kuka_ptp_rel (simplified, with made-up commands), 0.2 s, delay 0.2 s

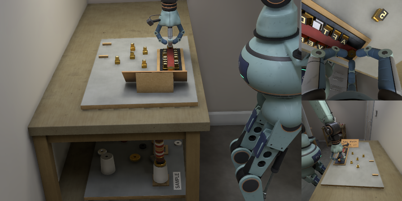R joints 16 26 126 3 23 70, 373 -112 57, 1 -1 -100, 2 -100 1, 25, tips 0 -20 132, 18 10 133, -18 10 133. Torso joints 316. Base. Camera 390 1538 722, 4 -87 -49, -100 -2 -4

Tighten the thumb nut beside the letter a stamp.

PTP_REL {A1 -0.05, A2 0.01, A3 -0.02, A4 -0.13, A5 0.04, A6 -25.48}
GRIP(24.8)
